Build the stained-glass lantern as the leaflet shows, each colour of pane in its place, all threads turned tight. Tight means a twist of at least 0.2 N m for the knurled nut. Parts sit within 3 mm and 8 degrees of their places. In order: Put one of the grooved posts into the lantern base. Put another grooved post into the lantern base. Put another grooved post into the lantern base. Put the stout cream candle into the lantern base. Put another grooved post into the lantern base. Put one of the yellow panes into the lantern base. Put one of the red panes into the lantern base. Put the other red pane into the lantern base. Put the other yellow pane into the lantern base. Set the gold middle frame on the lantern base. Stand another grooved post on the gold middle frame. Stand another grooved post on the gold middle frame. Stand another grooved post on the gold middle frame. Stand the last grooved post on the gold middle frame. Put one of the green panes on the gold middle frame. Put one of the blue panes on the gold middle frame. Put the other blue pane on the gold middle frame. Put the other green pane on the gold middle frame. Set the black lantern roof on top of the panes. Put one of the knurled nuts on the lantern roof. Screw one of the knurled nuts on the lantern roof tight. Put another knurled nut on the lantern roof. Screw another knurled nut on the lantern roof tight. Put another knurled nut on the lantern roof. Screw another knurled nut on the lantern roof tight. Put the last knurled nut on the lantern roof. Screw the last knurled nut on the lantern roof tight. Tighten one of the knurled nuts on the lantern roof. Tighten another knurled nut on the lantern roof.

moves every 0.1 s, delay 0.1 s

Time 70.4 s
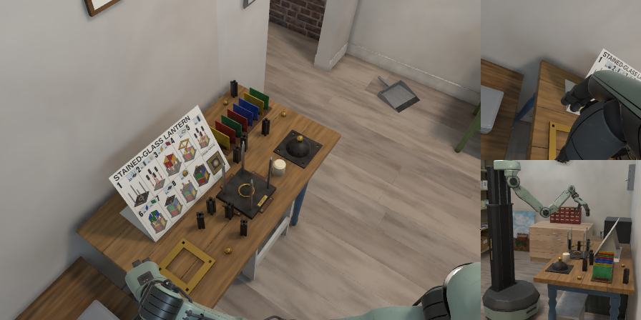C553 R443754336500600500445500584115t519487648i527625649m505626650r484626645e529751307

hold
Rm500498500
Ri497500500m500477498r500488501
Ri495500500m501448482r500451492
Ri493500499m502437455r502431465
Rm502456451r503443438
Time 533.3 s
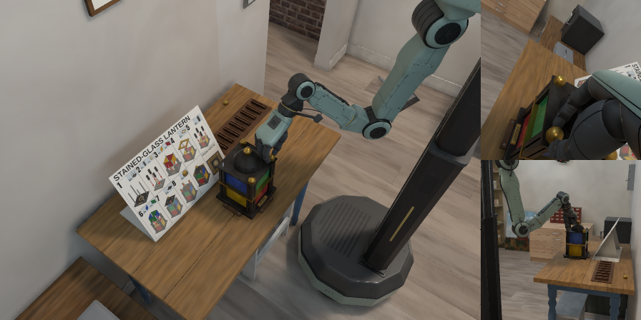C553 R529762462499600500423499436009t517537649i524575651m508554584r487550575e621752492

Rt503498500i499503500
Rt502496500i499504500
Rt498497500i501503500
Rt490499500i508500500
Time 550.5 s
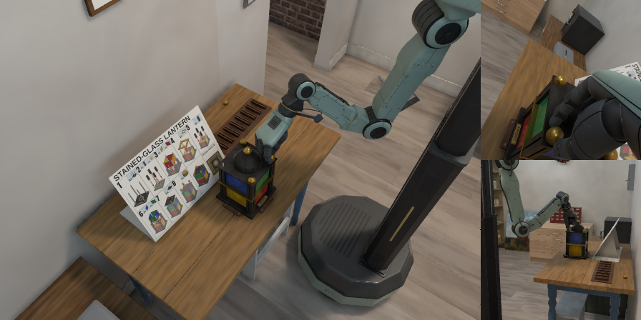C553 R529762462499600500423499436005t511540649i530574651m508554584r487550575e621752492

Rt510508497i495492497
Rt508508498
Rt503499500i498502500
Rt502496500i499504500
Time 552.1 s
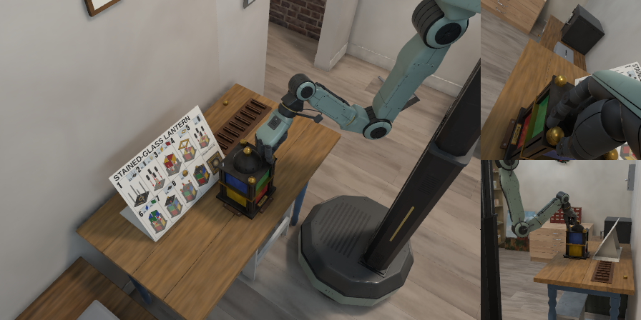C553 R529762462499600500423499436000t506544649i535570651m508554584r487550575e622752492

Rt510504499i494495498
Rt511504498i494494497
Rt510505498i494494497
Rt510507498i495493497
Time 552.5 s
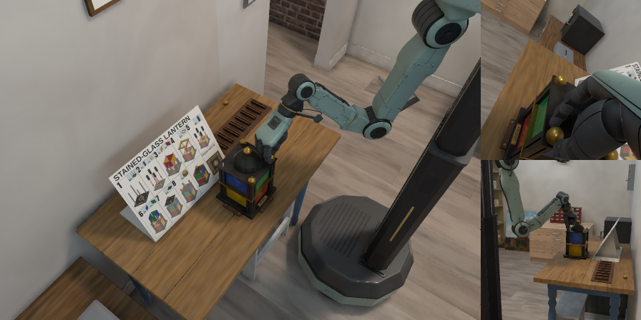C553 R529762462499600500423499436005t510540649i530573651m508554584r487550575e622752492

Rt509508498i496492498
Rt504499500i497501500
Rt502497500i499503500
Rt501496500i500504500
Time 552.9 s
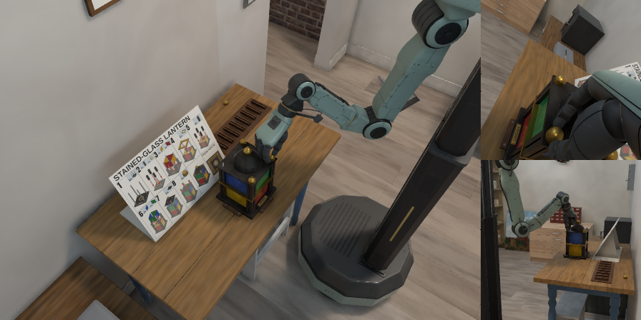C553 R529762462499600500423499436009t516537649i524576651m508554584r487550575e622752492

Rt498497500i503503500
Rt492500500i507500500
Rt488505500i511496500
Rt487508500i511493500
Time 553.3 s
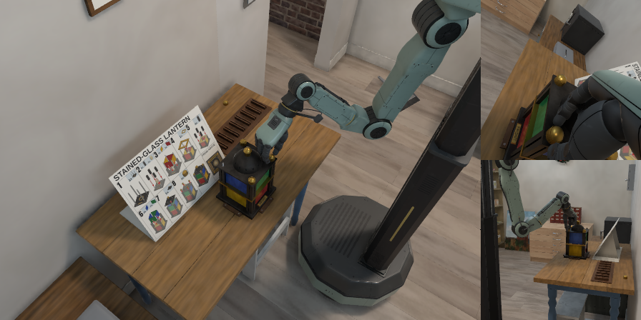C553 R529762462499600500423499436014t514533649i527579651m508554584r487550575e622752492

Rt493508499i506493499
Rt500508499i500492499
Rt507509499i496491498
Rt508509499i495491498
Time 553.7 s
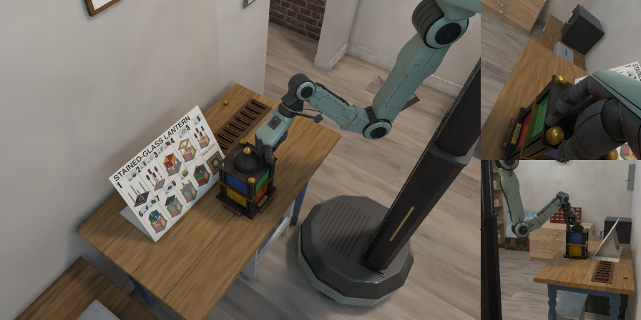C553 R529762462499600500423499436000t503543648i537570650m508554584r487550575e622752492

Rt508504500i496494498
hold
Ri496494498
hold
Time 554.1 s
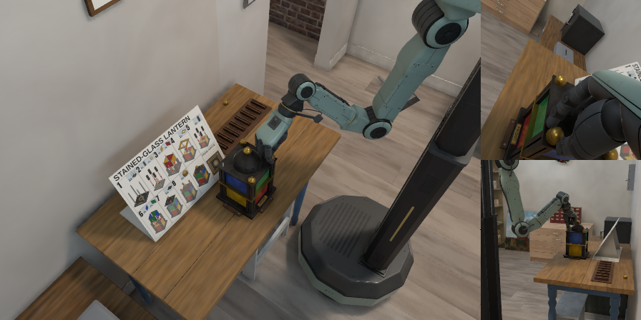C553 R529762462499600500423499436000t506544649i535570650m508554584r487550575e622752492

hold
Rt507505499i497494498
hold
Rt507505499
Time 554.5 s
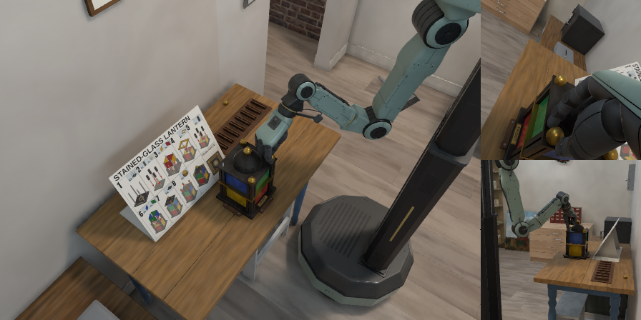C553 R529762462499600500423499436000t507543649i534571651m508554584r487550575e622752492

Ri497493498
Rt504506499i498494498
Rt500501500i501499499
Rt497497500i503503499
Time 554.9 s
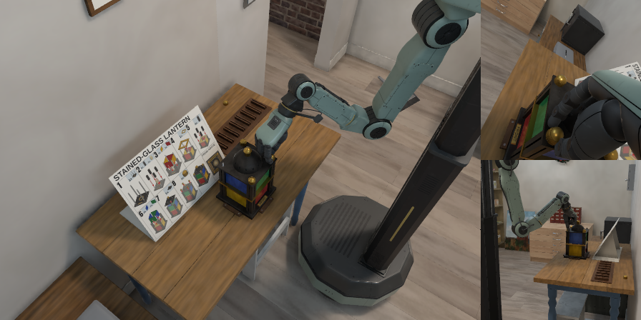C553 R529762462499600500423499436002t508542648i533571651m508554584r487550575e622752492

Rt498496500i501504500
Rt503494500i497505500
Rt509493500i491506500
Rt512494500i488505500
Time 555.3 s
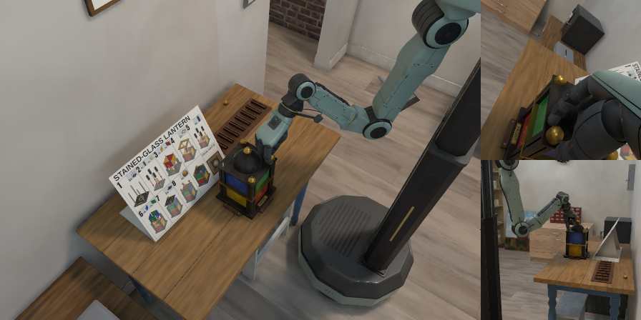C553 R529762462499600500423499436008t506538649i534575650m508554584r487550575e622752492

Rt499500500i501500500
Rt500501500i499500500m500499502r500500501
Rt505499500i495501500m500499505r500498504
Rm499499505r500498505
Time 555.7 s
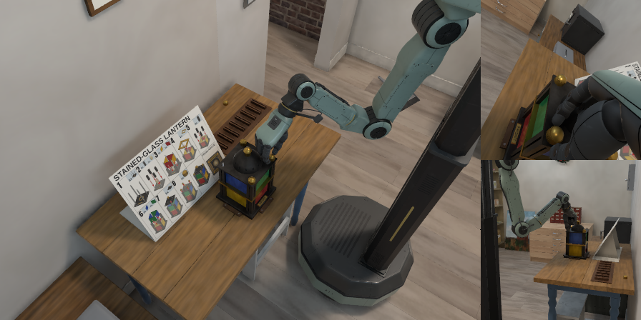C553 R529762462499600500423499436013t512535649i528579650m508554585r487550575e622752492

Rt505506500i496498500r500499503
Rt501506500i499495500
Rt500505500i500494500
Rt500499500i500494500
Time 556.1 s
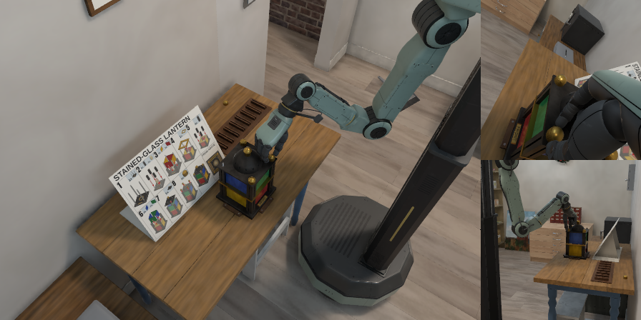C553 R529762462499600500423499436010t519536649i521578650m507553589r487548580e622752492

Rt500505498i500495498
Rt501511497i501491497m501500497r500500497
Rt501516496i502488496m501500496r500500496
hold
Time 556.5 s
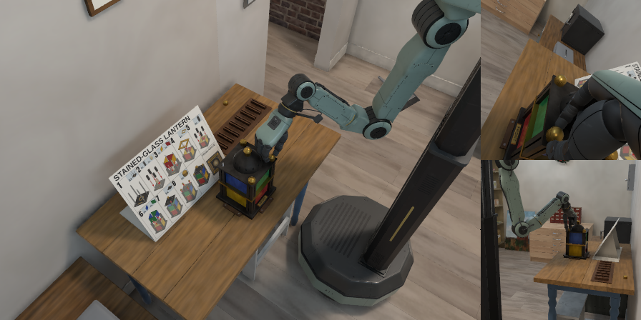C553 R529762462499600500423499436009t519536649i521576650m508553589r487548579e622752492

Rt501514496m500500496r500500497
Rm500500496r500500497
Rm500500496r500500497
Rm500500496r500501497
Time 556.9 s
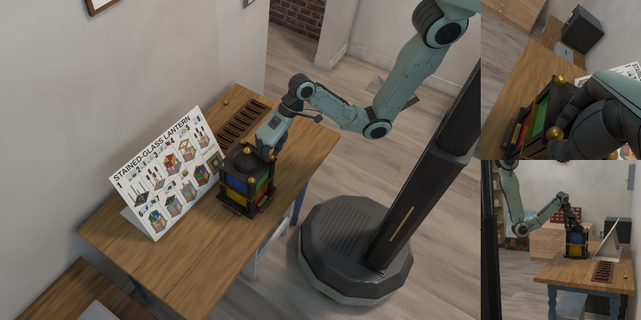C553 R529762462499600500423499436008t519538649i521576650m508553583r487548574e622752492

Rm500500496r500501497
hold
Rm500500497r500501497
hold
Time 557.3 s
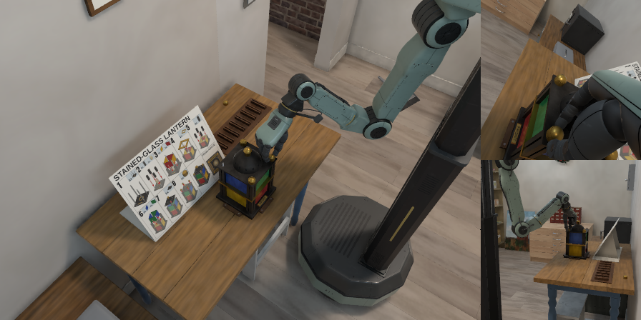C553 R529762462499600500423499436008t519538649i521576650m509553578r487549570e622752492

hold
Rm500501499r500502499
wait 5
Rt501509498i501491498m500500501r500500501
Rt500497500i500503500m500500502r500499502
Rt499495500i501505500m500500503r500499503
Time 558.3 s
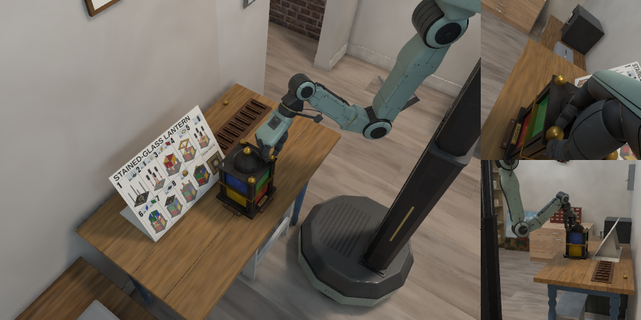C553 R529762462499600500423499436009t519537649i521576650m509554576r487552568e622752492

Rt494497500i506503500m500500503r500499503
Rt488502500i512498500m500500503
Rt484507500i514493500m500500503r500500502
Rt488509500i510492500
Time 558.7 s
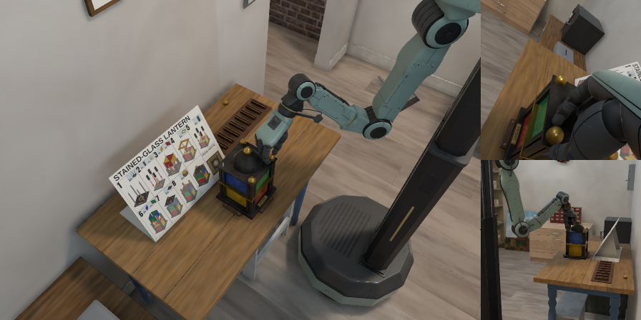C553 R529762462499600500423499436012t510535649i531578650m509554580r487551571e622752492

Rt497510499i503492499r500500502
Rt507512499i496489498m500500501
Rt511513498i493487496
Rt512507500i494490497m500500501
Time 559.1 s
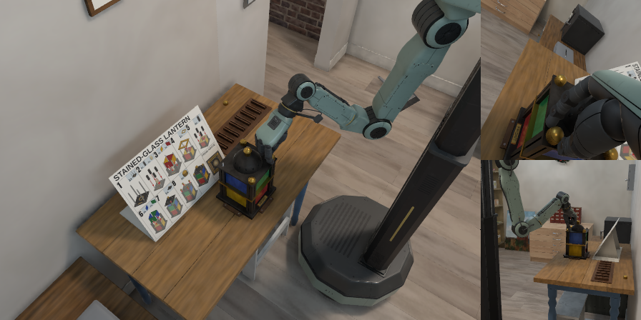C553 R529762462499600500423499436000t504546649i536570650m509554582r487551574e622752492

Ri495491497r500500501
Rt512507499i495491497m500500501
Rt512507498i494490496
Rt513508497i494490495
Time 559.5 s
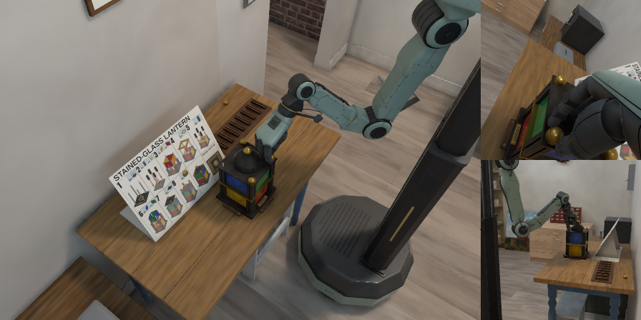C553 R529762462499600500423499436000t507543649i532572651m509554583r487551574e621752492

Rt513509496i494489495
Rt513511496i494489495
Rt512513496i495488496
Rt511514496
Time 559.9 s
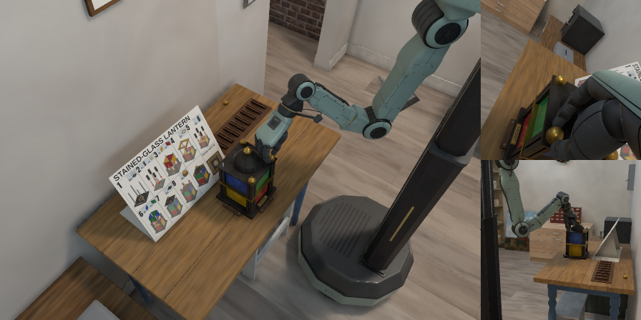C553 R529762462499600500423499436007t514538649i524575650m509554583r487551574e622752492

Rt505499500i498501500m500500501
Rt504496500i499504500
Rt503496500i499505500
Rt497497500i503503500
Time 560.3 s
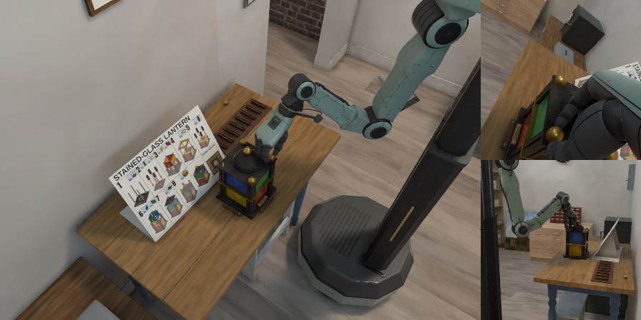C553 R529762462499600500423499436012t518535649i521578650m509554584r487551574e622752492

Rt490501500i509499500
Rt486506500i514495500
Rt486509500i513492500
Rt494509500i507492500
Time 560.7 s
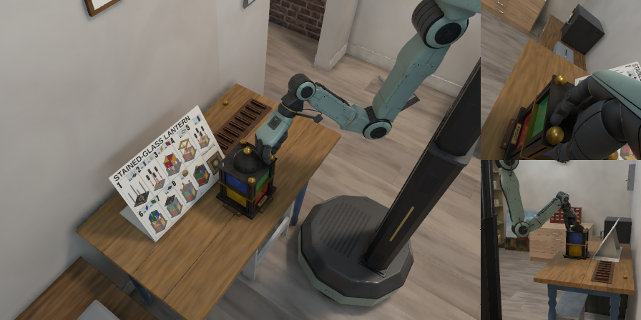C553 R529762462499600500423499436009t506537649i533577650m509554584r487551574e622752492

Rt503511499i498490498
Rt510513498i493487496
Rt511512498i493487496
Rt512506499i495491497
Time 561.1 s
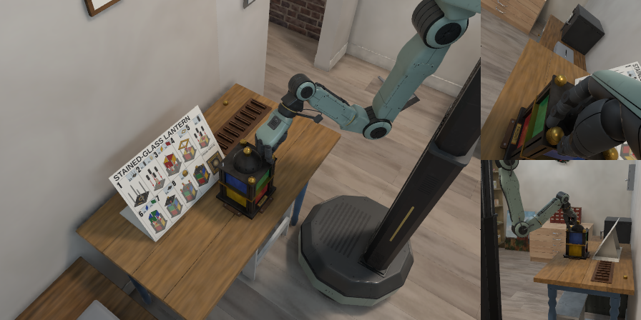C553 R529762462499600500423499436000t505546649i535569650m509554584r487551574e622752492

Ri495491497
Rt513507498i494491496
Rt514508498i494491496
Rt514509497i494491496
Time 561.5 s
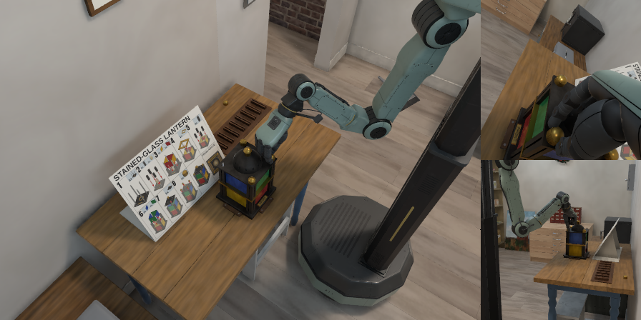C553 R529762461499600500423499436000t507543648i532571650m509554584r487551574e622752492

Rt515510497i494490496
Rt515511497i494489496
Rt515512497i495489496
hold
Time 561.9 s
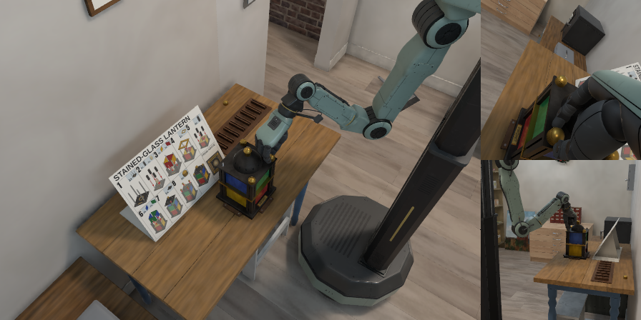C553 R529762461499600500423499436006t511539648i524574650m509554584r487551574e622752492

Rt508496500i498504500
R502500500t507494500i499506500
Rt503495500i501505500
Rt494499500i507502500
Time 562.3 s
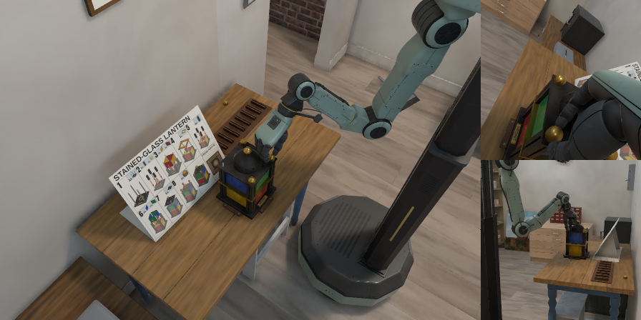C553 R529762462499600500423499436013t518535648i521579650m509554584r487551574e622752492

Rt487504500i512497500
Rt485508500i514493500
Rt490509500i509492500
Rt500510500i502491499
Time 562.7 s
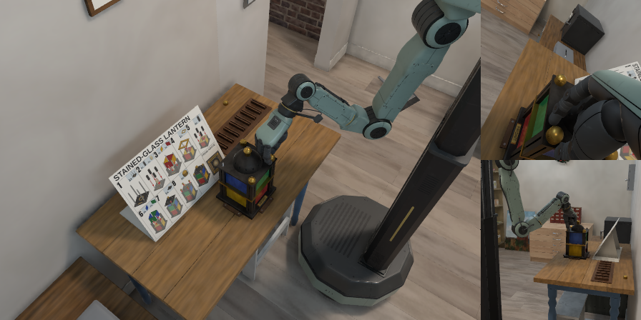C553 R529762462499600500423499436007t503539649i536575650m509554584r487551574e622752492

Rt508512499i495488497
Rt511512498i493487496
Rt511507499i494491497
Rt512506499
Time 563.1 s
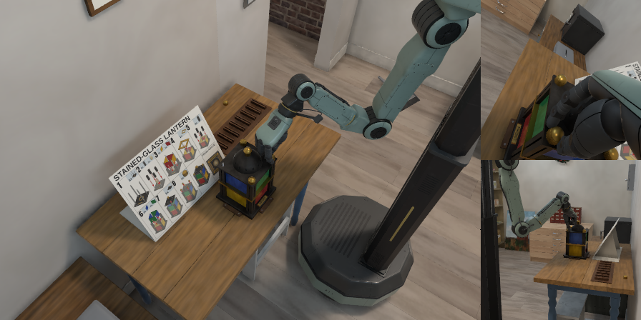C553 R529762462499600500423499436000t505546648i535569650m509554584r487551574e622752492

Ri495491497
Rt513507498i494491496
Rt514508498i493491496
Rt516508498i493491496
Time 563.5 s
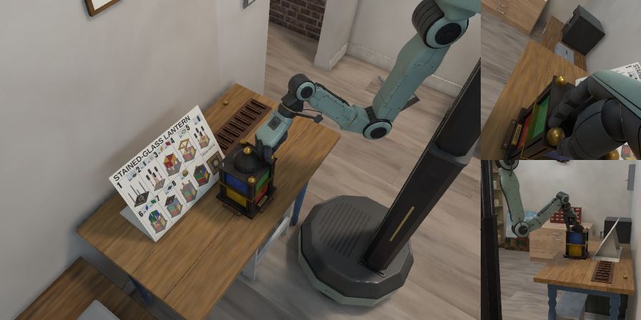C553 R530762461499600500423499436000t505544648i531571650m509554584r487551574e622752492

Rt517509497i494491496
Rt517510497i495489496
Rt516511497
Rt510509498i499490497
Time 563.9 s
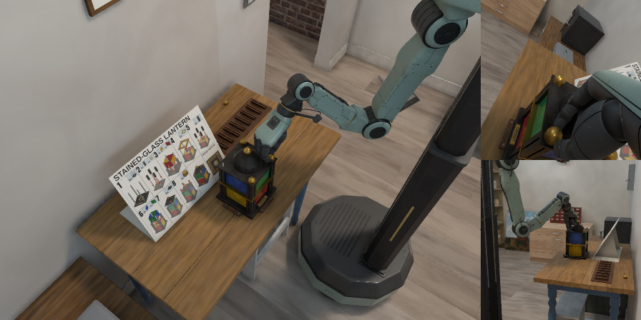C553 R529762462499600499423499436003t510541647i523573650m509554584r487551574e621752492

Rt509501500i500499499
Rt509493501i500506500
Rt508492501i499507500
hold
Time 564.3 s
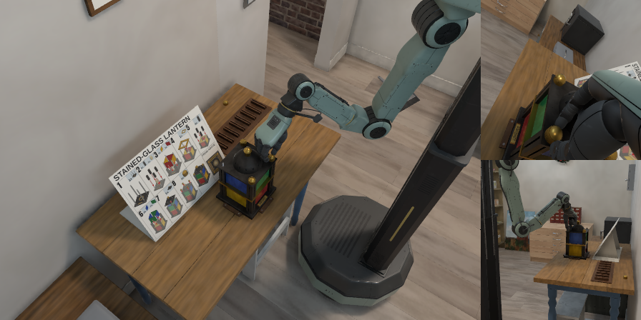C553 R529762462499600500423499436011t517536648i521578650m509554584r487551574e621752492

hold
hold
hold
Rm500500501r500500501
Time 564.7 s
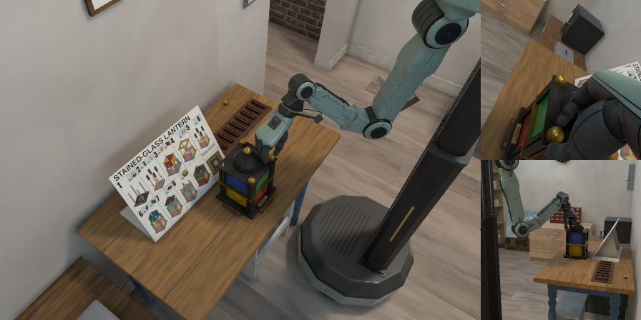C553 R529762462499600500423499436015t519533648i521581650m509554584r487551574e622752492

Rt501499500i500499500m499500503r500498504
Rr500498505
Rt500496500i499502500
Rt500496500i499503500m500500502
Rm500499503
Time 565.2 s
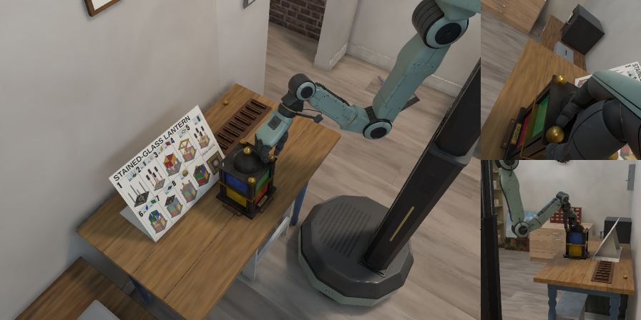C553 R529762462499600500423499436017t519532648i520581650m508554587r487549579e622752492

Rm500499501
Rm500499501
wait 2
R500495500500501500500t500498500i500502500
R500488501500503500500
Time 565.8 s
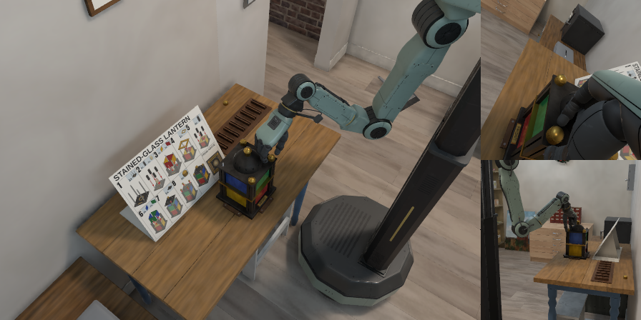C553 R529762462499600500423499436020t519529648i520584650m508553590r487549580e622752492

R499478503500506500500
R498470507500509500500
R494470517500513499500
R490476529500516499500
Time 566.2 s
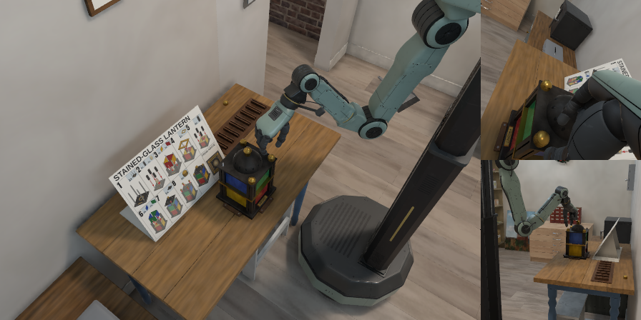C553 R529751464499600500416499446023t519527648i520585650m508553590r487549580e617751491

R487491538500516500500
R486507545500515500500
R486517546501513499500
R486522546501512500500
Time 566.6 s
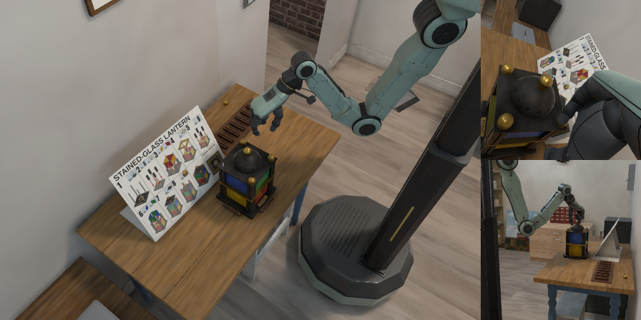C553 R523750482500600499406499467023t519527648i520585650m508553590r487549580e613750494

R486524545501512500500
R486524545501512500500
R486523545501511501500
R486523545501511501500
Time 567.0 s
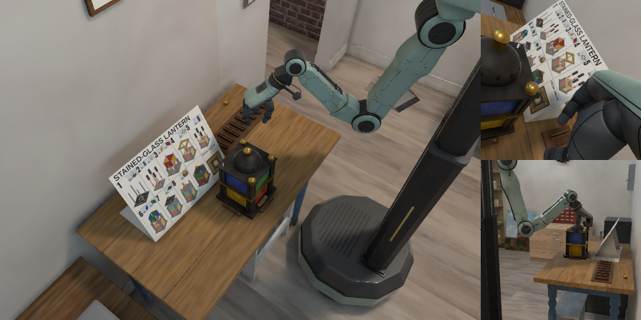C553 R516760502501600499401500485023t519527648i520585650m508553590r487549580e615750498

R486524545501512500500
R486524545501512500500
R486523545501512501500
R485523545501512501500
